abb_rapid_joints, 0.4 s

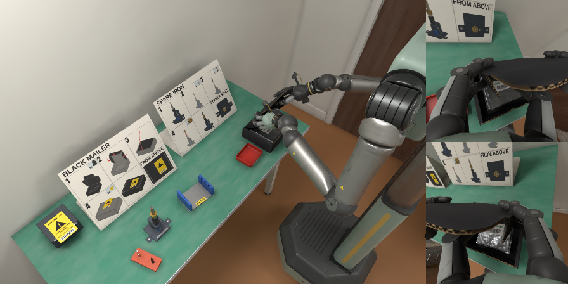R joints -4 22 -30 111 -11 -41 131, 530 -42 177, 69 42 -59, 33 -91 -27, 54, tips 0 -28 145, 23 11 147, 0 44 147, -23 36 148. L joints -9 21 -20 113 -19 -40 130, 525 88 175, 70 -40 -59, -31 -92 25, 55, tips 0 28 145, 23 -14 149, 0 -45 147, -23 -25 146. Torso joints 924. Base. Camera 33 997 1232, 41 -47 -78, -75 -66 0
T_ROB_R: MoveAbsJ [-3.7,21.9,-30.1,111.1,-11.3,-40.8,131.3], vmax, fine, tool0;
T_ROB_R: g_MoveTo 54.2;
T_ROB_R: Set_thumb [0.0,-27.9,144.9];
T_ROB_R: Set_index [23.0,11.0,146.7];
T_ROB_R: Set_middle [0.0,44.0,147.0];
T_ROB_R: Set_ring [-23.0,36.5,148.1];
T_ROB_L: MoveAbsJ [-9.4,20.7,-19.6,113.2,-18.6,-39.6,129.9], vmax, fine, tool0;
T_ROB_L: g_MoveTo 54.6;
T_ROB_L: Set_thumb [0.0,27.8,144.6];
T_ROB_L: Set_index [23.0,-13.7,148.5];
T_ROB_L: Set_middle [0.0,-44.6,146.8];
T_ROB_L: Set_ring [-23.0,-25.4,146.0];
Set_torso [924.4];
Set_base [0.0,0.0,0.0];

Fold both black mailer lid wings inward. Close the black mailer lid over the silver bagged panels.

T_ROB_R: MoveAbsJ [-10.6,25.0,-34.0,104.6,1.1,-14.0,116.3], vmax, fine, tool0;
T_ROB_R: g_MoveTo 54.0;
T_ROB_R: Set_thumb [0.0,-27.8,145.0];
T_ROB_R: Set_index [23.0,8.9,146.3];
T_ROB_R: Set_middle [0.0,43.9,147.0];
T_ROB_R: Set_ring [-23.0,31.8,147.9];
T_ROB_L: MoveAbsJ [-17.0,23.1,-22.0,106.8,-7.8,-13.0,114.2], vmax, fine, tool0;
T_ROB_L: g_MoveTo 54.3;
T_ROB_L: Set_thumb [0.0,27.8,144.5];
T_ROB_L: Set_index [23.0,-8.7,147.0];
T_ROB_L: Set_middle [0.0,-44.3,146.8];
T_ROB_L: Set_ring [-23.0,-19.4,144.8];
Set_base [0.0,0.1,0.0];
